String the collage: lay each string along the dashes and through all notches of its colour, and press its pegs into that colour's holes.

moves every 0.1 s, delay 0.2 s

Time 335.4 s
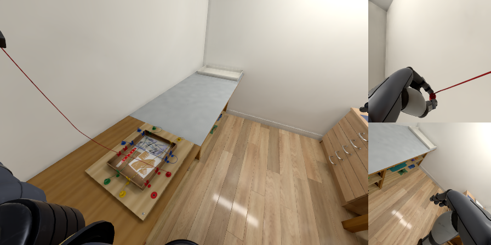C540 R606543299500600500533500594096t515488623i521606624m504606625r487607622l472604602e615505197 L374475343405482524472529409003t515466624i516441626m507455563r490458556l478458551e373551287 E520540

L497514496497512501500e487508463
L499509498498509500500e493506478
hold
hold
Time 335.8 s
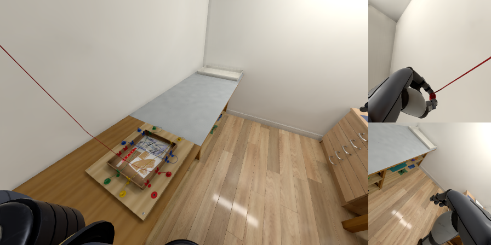C540 R606542299500600500533500594096t515488623i521606624m504606625r487607622l472604602e616504198 L374481341409482537459526412003t515466624i516441626m507455563r489457556l478458551e368554273 E520540

hold
L505500512500501500500
L510501524500502500500
L515502535499503501500
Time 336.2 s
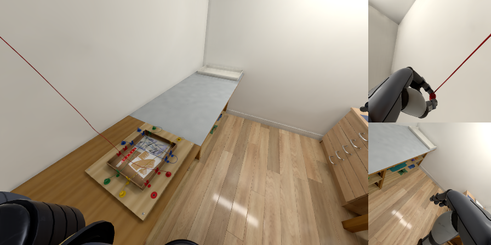C540 R606542299500600500533500594096t515488623i521606624m504606625r487607622l472604602e615504197 L374481341409482538458526413003t515466624i516441626m507455563r489457556l478458551e367554271 E520540

L519502541498504501500
L520502543498505501500
L519502542499505500500
L518501540499504500500
